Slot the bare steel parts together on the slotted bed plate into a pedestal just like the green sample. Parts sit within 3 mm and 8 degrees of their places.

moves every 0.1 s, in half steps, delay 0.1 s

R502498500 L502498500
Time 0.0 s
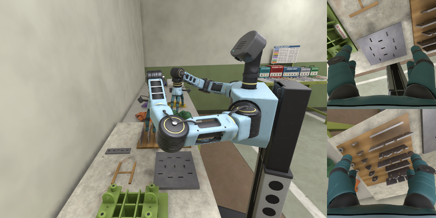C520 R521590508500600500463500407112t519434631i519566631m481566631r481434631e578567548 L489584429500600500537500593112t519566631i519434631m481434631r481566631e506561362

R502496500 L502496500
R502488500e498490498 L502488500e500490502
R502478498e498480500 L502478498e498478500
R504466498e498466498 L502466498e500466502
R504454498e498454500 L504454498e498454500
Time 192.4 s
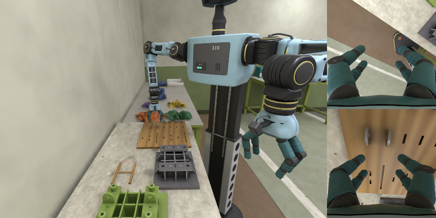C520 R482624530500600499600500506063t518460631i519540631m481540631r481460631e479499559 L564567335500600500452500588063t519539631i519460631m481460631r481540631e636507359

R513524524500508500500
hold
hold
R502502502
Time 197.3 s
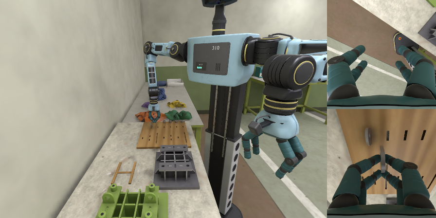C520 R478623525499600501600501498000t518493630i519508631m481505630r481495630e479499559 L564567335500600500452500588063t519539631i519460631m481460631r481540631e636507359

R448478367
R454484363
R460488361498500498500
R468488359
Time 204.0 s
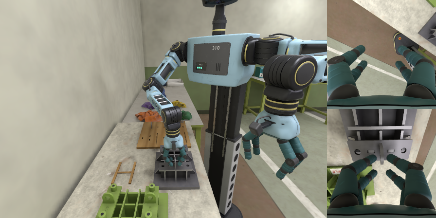C520 R510615400506600499600494499019t518483631i519518631m481517631r481483631e484549473 L564567334500600500452500588063t519539631i519460631m481460631r481540631e636507360

R456420587
R445444612502500502500
R441472628
R440492636e445478624
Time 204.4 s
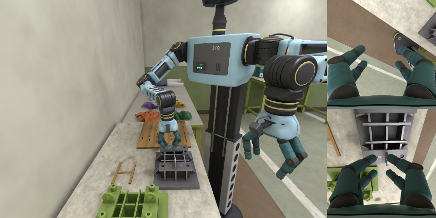C520 R503603413506600499600494499019t518483631i519518631m481517631r481483631e475546483 L564567334500600500452500588063t519539631i519460631m481460631r481540631e636507360

R442504640
R446512642
R448516643502500502500
R450516643
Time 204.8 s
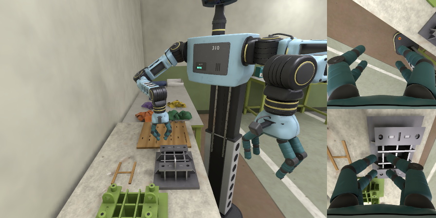C520 R494603434505600499600495499019t518483631i519518631m481517631r481483631e467543504 L564567334500600500452500588063t519539631i519460631m481460631r481540631e636507360

R452516645
R454516645502500502500
R456518645
R458518645
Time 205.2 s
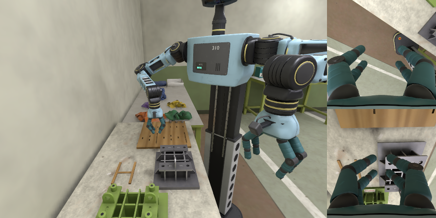C520 R487606457504600499600496498019t518483631i519518631m481517631r481483631e466535527 L564567335500600500452500588063t519539631i519460631m481460631r481540631e636507360

R462516645502500502500
R464516645
R468516647502500502500
R470516647
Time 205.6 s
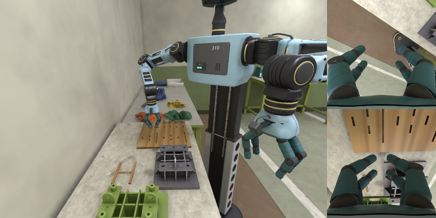C520 R480609479503600499600497498019t518483631i519518631m481517631r481483631e470521546 L564567335500600500452500588063t519539631i519460631m481460631r481540631e636507360

R474516647502500502500
R476514647
R478518647500500502500
R480522647500500502500
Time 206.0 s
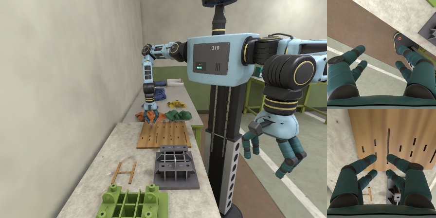C520 R476612502502600500600498498019t518483631i519518631m481517631r481483631e476505556 L564567335500600500452500588063t519539631i519460631m481460631r481540631e636507360

R482532645e531450519
R486544640500500502500e518474510
R487564624
R493586602502500502500
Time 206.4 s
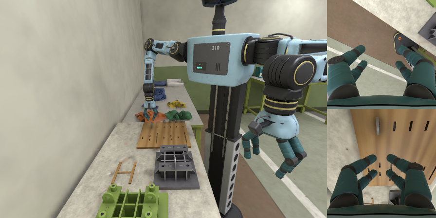C520 R473617525501600499600499498019t518483631i519518631m481517631r481483631e481495560 L564567335500600500452500588063t519539631i519460631m481460631r481540631e636507359

R496598570
R499600540502500502500
R500586518
R502566506
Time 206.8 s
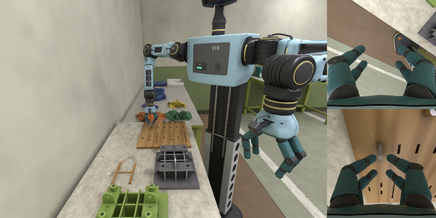C520 R472633536501600500600499498019t518483631i519518631m481517631r481483631e478503558 L564567335500600500452500588063t519539631i519460631m481460631r481540631e636507359

R504544500
hold
hold
hold
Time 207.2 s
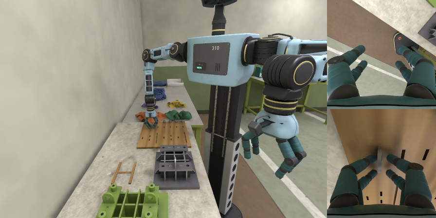C520 R472640536500600500600500498019t518483631i519518631m481517631r481483631e476511556 L564567335500600500452500588063t519539631i519460631m481460631r481540631e636507359

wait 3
R502500500
hold
hold
R500502500
R498502498
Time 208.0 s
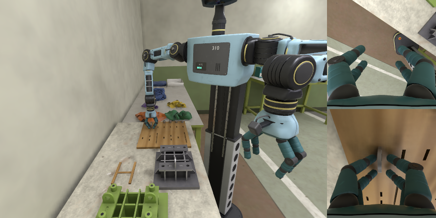C520 R472640536500600500600500498019t518483631i519518631m481517631r481483631e476512556 L564567335500600500452500588063t519539631i519460631m481460631r481540631e636507359

R498502498
hold
R500500500
hold
hold
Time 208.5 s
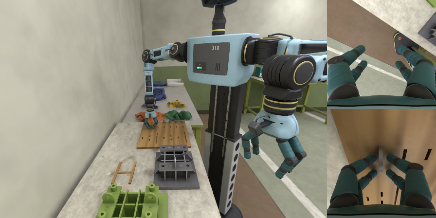C520 R472640536500600500600500498019t518483631i519518631m481517631r481483631e476512556 L564567335500600500452500588063t519539631i519460631m481460631r481540631e636507359

Rt500504500i500495500m500496500r500504500
hold
Rt500504500i500495500r500504500
Rt500504500i500495500m500496500r500504500
Rt500504500i500495500m500496500r500504500
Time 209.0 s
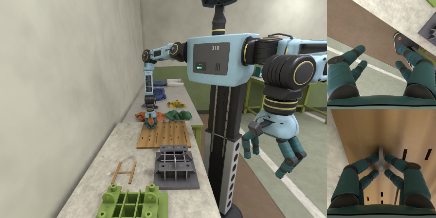C520 R472640535500600500600500498010t518487631i519513631m481514631r481486631e476512556 L564567335500600500452500588063t519539631i519460631m481460631r481540631e636507359

Rt500504500i500495500r500504500
Rt500504500i500495500m500496500r500504500
Rt500499500i500499499m500496500r500504500
Ri500500499m500496500r500504500
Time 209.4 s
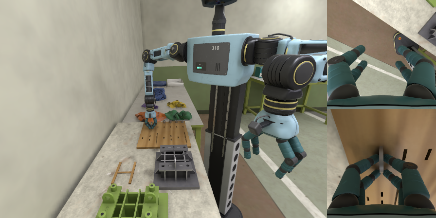C520 R472640536500600500600500498003t518490631i519509632m481510631r481491631e476512556 L564567335500600500452500588063t519539631i519460631m481460631r481540631e636507359

Rm500496500r500505500
R502498500t500501500i500498500m500499500r500501500
R502482500t500511495i500483492m500486492r500515492
R500462500t500521489i500470481m500472481r500528481
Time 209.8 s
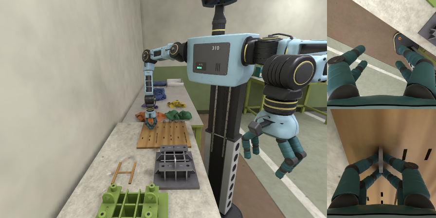C520 R472640535500600500600500498004t518489631i519509631m481507631r481493631e476512556 L564567335500600500452500588063t519539631i519460631m481460631r481540631e636507359

R500436492t500526484i500462471m500464472r500536471
R499416478i500464472m500466473
R497408446498500500500
R496414414
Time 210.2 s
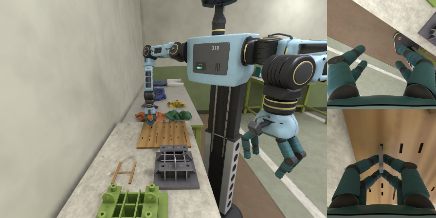C520 R472630534500600501600500498000t518492630i519507630m481505629r481496630e478505558 L564567335500600500452500588063t519539631i519460631m481460631r481540631e636507359

R497430386498498498500
R500448370
R508464360500498496500
R514476358
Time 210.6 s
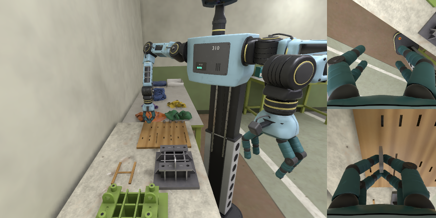C520 R471620516501600500600499499000t518492630i519507630m481505629r481496630e479501559 L564567335500600500452500588063t519539631i519460631m481460631r481540631e636507359

R522482357
R528484357498500498500
R538486359498500498500
R546486361
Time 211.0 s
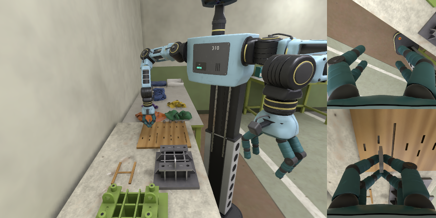C520 R474617493502600500600498499000t518492630i519507630m481505629r481496630e474512553 L564567335500600500452500588063t519539631i519460631m481460631r481540631e636507359

R554486364498500498500e468586419
R562486368
R571486374498500496500
R579488378
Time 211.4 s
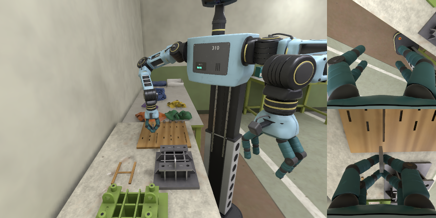C520 R482615471503600500600497499000t518492630i519507630m481505629r481496630e469526542 L564567335500600500452500588063t519539631i519460631m481460631r481540631e636507360

R587488384
R593490387500500498500
R595494395
R593500405498500498500
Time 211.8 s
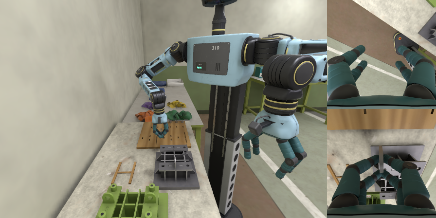C520 R495614453505600500600495499000t518492630i519507630m481505629r481496630e467539525 L564567334500600500452500588063t519539631i519460631m481460631r481540631e636507360

R584510424498500498500e523550405
R570516440
R549522463
R531524479
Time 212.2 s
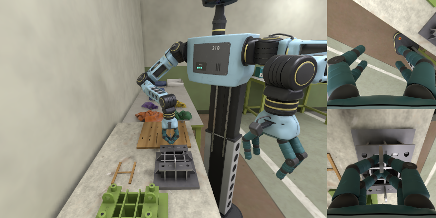C520 R508615440506600500600494499000t518492630i519507630m481505629r481496630e471548509 L564567334500600500452500588063t519539631i519460631m481460631r481540631e636507360

R516518492
hold
hold
hold
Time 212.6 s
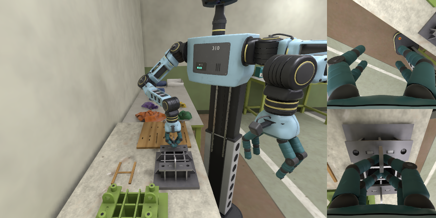C520 R511618438506600499600494499000t518492630i519507630m481505629r481496630e473551505 L564567334500600500452500588063t519539631i519460631m481460631r481540631e636507360

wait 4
R498500506
hold
hold
R500498502
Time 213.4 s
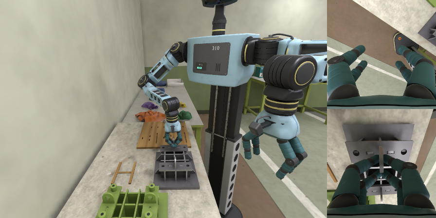C520 R511618438506600499600494499000t518492630i519507630m481505629r481496630e473551506 L564567334500600500452500588063t519539631i519460631m481460631r481540631e636507360

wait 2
R502500502502502500500
R502502502502504504500
R502506500502504504500
R502508502
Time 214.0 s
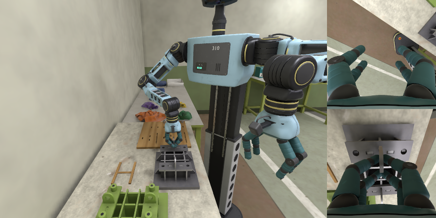C520 R511619438505600500600495498000t518492630i519507630m481505629r481496630e473551505 L564567334500600500452500588063t519539631i519460631m481460631r481540631e636507360

R500512502
R500512502
R500514502
R500514502
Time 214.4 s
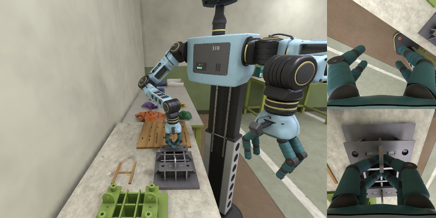C520 R511621437504600500600496497000t518492630i519507630m481505629r481496630e474552504 L564567334500600500452500588063t519539631i519460631m481460631r481540631e636507360

R500514504
R500514504t500523486i500464471
hold
R502506502
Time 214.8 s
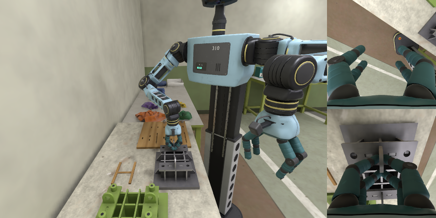C520 R511623437504600500600496497000t518492630i519507630m481505629r481496630e474552504 L564567334500600500452500588063t519539631i519460631m481460631r481540631e636507360

hold
hold
R500500504
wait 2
Rt500512494i500479488m500481489r500519488
Rt501500500i500499500m500501500r500501500
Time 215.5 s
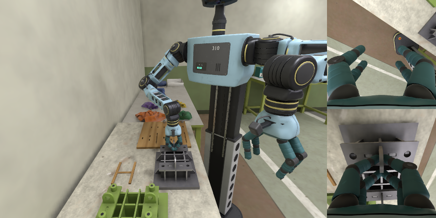C520 R511623437504600500600496497000t518491630i519507630m481505629r481496630e475552504 L564567334500600500452500588063t519539631i519460631m481460631r481540631e636507360

Rt500498500i500502500m500502500r500498500
Rt500496500i500504500m500504500r500496500
Rt500493500i500508500m500507500r500491500
Rt500492501i500509500m500508501r500491500
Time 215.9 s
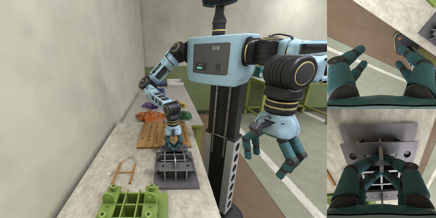C520 R511623438504600500600496497006t518488630i519510630m481508630r481492630e475552504 L564567334500600500452500588063t519539631i519460631m481460631r481540631e636507360

Rt500496501i500506501m500507501r500492501
Rm500505501
R500492502
R500482502500500502500
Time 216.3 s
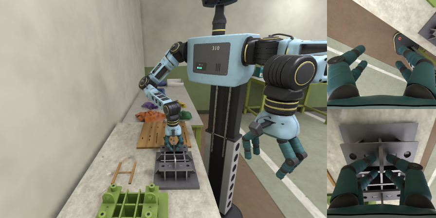C520 R511623438504600500600496497018t518482631i519517631m481516631r481484631e475553504 L564567334500600500452500588063t519539631i519460631m481460631r481540631e636507360

R500466502r500499500
R500452502500500504500
R500440502500500504500
R500436502500500506500
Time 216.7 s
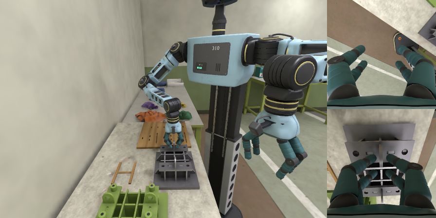C520 R511618438503600500600497497018t518483631i519517631m481517631r481483631e474552504 L564567334500600500452500588063t519539631i519460631m481460631r481540631e636507360

R502440502
R502450502500500504500
R502464504
R500478504
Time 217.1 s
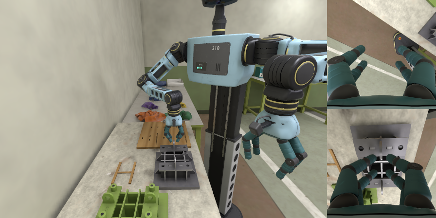C520 R511609437500600500600500497018t518483631i519517631m481517631r481483631e472550503 L564567334500600500452500588063t519539631i519460631m481460631r481540631e636507360

hold
hold
hold
hold
B499503497
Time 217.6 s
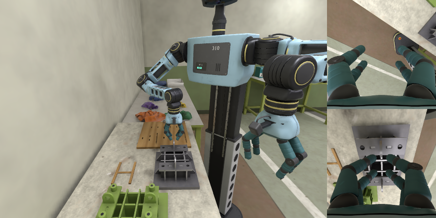C520 R511607438500600500600500497018t518483631i519517631m481517631r481483631e472549503 L564567334500600500452500588063t519539631i519460631m481460631r481540631e636507360

B496511490
B492523479
B489535468
B486544459
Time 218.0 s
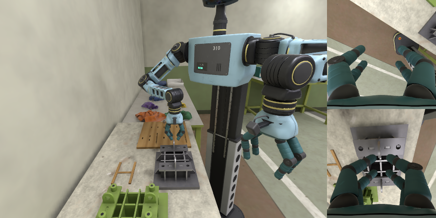C520 R513607438501600500600499494018t518483631i519517631m481517631r481483631e477549504 L563567333501600499454501589063t519539631i519460631m481460631r481540631e637507356

B484550454
B483554451
B483554450
B484551453
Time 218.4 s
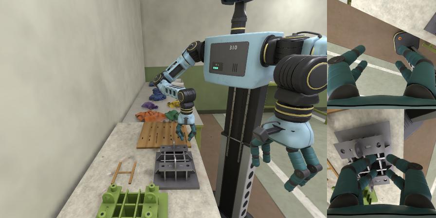C520 R528607435500600500598500481018t518483631i519517631m481517631r481483631e500549506 L564567325500600500466500594063t519539631i519460631m481460631r481540631e639507338

B486544459
B489536467
B492525477
B496513488
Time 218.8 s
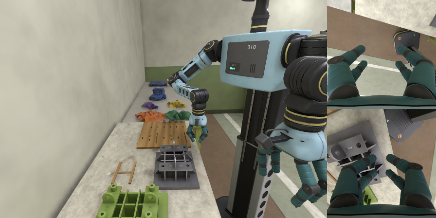C520 R541607430500600500595500469018t518483631i519517631m481517631r481483631e521549505 L563567316500600500478500598063t519539631i519460631m481460631r481540631e638507321

hold
hold
hold
hold
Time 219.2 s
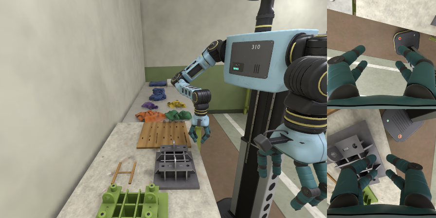C520 R542607430500600500594500467018t518483631i519517631m481517631r481483631e525549505 L562567316500600500480500598063t519539631i519460631m481460631r481540631e638507318

hold
hold
hold
hold
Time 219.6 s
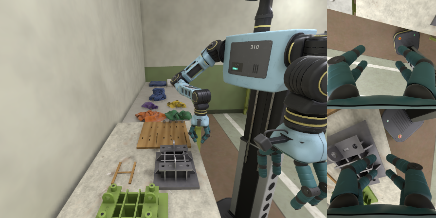C520 R543607430500600500594500467018t518483631i519517631m481517631r481483631e525549504 L562567315500600500480500598063t519539631i519460631m481460631r481540631e639507318

hold
hold
hold
hold
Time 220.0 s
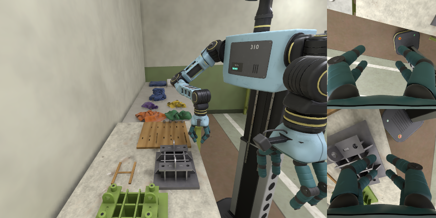C520 R542607430500600500594500467018t518483631i519517631m481517631r481483631e525549504 L562567316500600500480500598063t519539631i519460631m481460631r481540631e638507318

R492486512500496500500t500492500i500509500m500509500r500491500
R481476525500490500500t500491500
R461472549500480500500
R444480572500470500500
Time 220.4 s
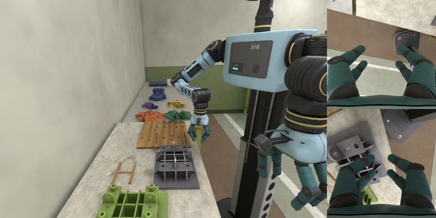C520 R541606431500600500595500469029t518477631i519522632m481522631r481478631e524548506 L562567315500600500480500598063t519539631i519460631m481460631r481540631e639507318

R431492594500462500500
R425500608500456500500
R427508616500452500500
R431512618500450500500
